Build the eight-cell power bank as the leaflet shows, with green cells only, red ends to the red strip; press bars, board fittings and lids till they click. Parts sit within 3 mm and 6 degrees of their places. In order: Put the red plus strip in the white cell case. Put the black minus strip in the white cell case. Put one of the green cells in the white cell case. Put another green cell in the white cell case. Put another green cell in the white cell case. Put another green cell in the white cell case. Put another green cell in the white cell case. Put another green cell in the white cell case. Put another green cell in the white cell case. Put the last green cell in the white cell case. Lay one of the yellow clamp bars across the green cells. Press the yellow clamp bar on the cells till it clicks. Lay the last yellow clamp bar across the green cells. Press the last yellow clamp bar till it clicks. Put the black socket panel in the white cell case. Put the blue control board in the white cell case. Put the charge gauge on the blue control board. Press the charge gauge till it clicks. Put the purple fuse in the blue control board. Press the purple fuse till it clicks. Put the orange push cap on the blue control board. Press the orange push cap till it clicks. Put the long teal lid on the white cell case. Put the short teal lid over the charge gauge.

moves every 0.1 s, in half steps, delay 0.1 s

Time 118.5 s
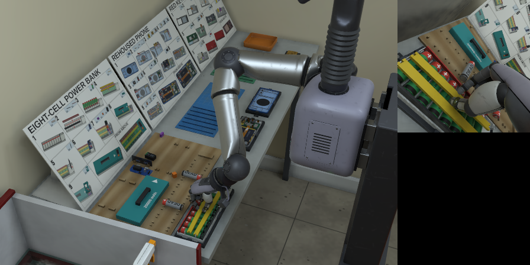C537 R499755497500600500408500540001t513530604i513550605m505537555r492534550e521670551

hold
hold
hold
Rm500501499r500501499
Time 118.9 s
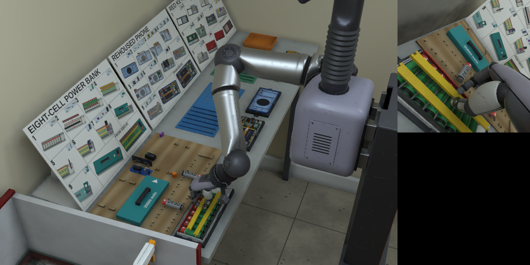C537 R499753497500600500408500540001t513530604i513550605m505537554r492535548e521668551

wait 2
R492502503500504500500
R485504506501508502500
R484510505
R490514503
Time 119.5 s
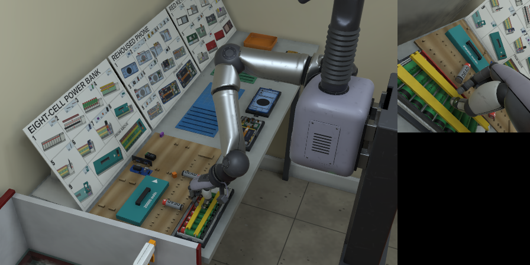C537 R498753498500600500409500541002t513530604i513550605m505538553r492536547e521668551

R496518501
R500518500
R502516499
R503510498
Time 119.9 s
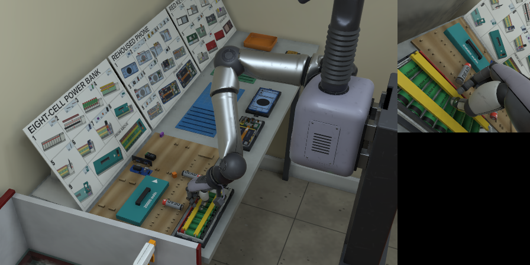C537 R497755498500600501410499543002t513530604i513550605m505538553r492536547e521669551

R503506498
R503504498
hold
hold
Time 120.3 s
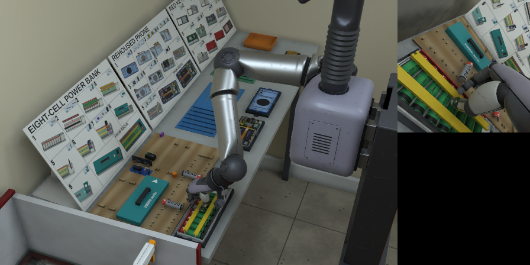C537 R497756498500600501410499543002t513530604i513550605m505538553r492536547e520670550

R500502500
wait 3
Rt501506498i501494498r500501500
Rt500502499i500498499r500501500
Rt500499500i500501500r500499500
Rt500498500i500502500r500499500
Rt500497500i500503500
hold
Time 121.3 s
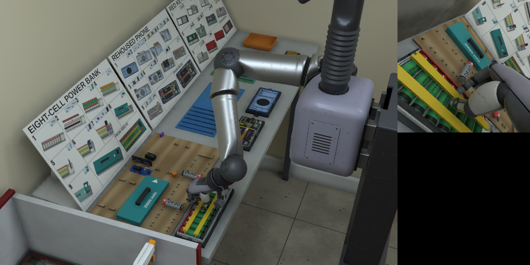C537 R497756498500600501410499543004t512528604i513551605m505538553r492535547e520670550

Rt500498500m500500501r500500501
Rt500498500m500498503r500499504
R502500499m500497505r500498505
R502492499m500499504r500499505
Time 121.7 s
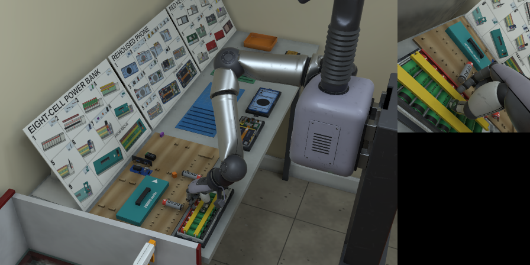C537 R497756498500600501410499543008t512525604i513554605m505537554r492535549e520670550

R502484499t500504500i500496500m500500507r500500505
R508482497500496500500
R514486495499492498500t500505500i500495500m500501504
Rt500501500i500499500
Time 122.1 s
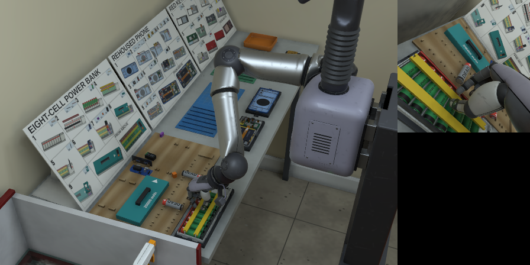C537 R498754498500600501409499542003t512528604i513551605m505536562r492534555e521669550

R508498497t501505499i501495499m500500499r500500499
Rt500502500i500498500m500500501r500499500
Rt500503499i500496499m500499500
Rt501506498i501494498m500500498r500500498
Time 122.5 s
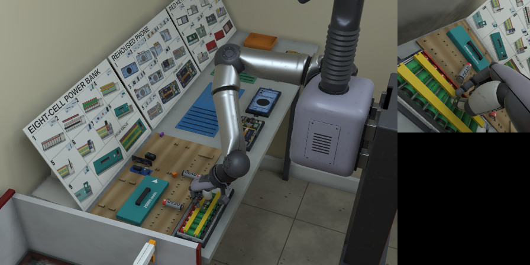C537 R499753497500600500408500540000t513531604i514547605m505536562r492534555e521668551

Rt500500501i500501500m500501500r500500501
Rt500498501m500501501r500500501
R500508500
R500514500m500500501
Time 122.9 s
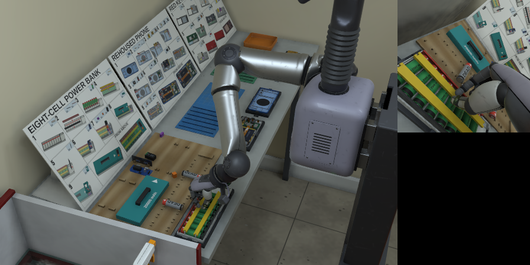C537 R499753497500600500408500540000t513532604i514547605m505537562r492533555e521668551

R502514499
R502510499
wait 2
R502512499
R502518499
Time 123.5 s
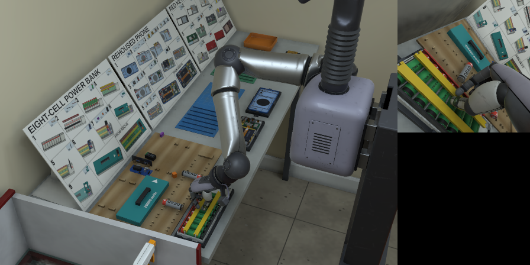C537 R499754497500600500408500540000t513531604i514547605m505537563r492533556e521669551

R502524499i500501501
R503528498
hold
Ri499503502
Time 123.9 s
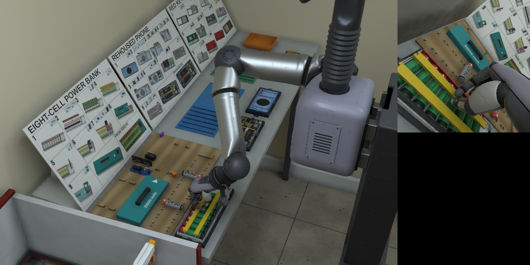C537 R499755498498600500408498540000t513531604i514545605m505537563r492533556e520669550

R506516498i499505502
R508508497e501506504
R506498498i499506501e502502506
R504490499
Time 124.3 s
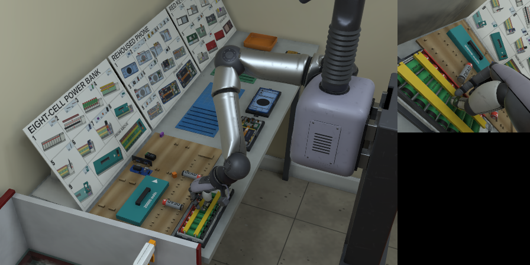C537 R499754497499600500408499540000t513531604i514546606m505537563r492533556e521669550

R502490499i499504501
R500490500i500501500
Ri500498499
hold
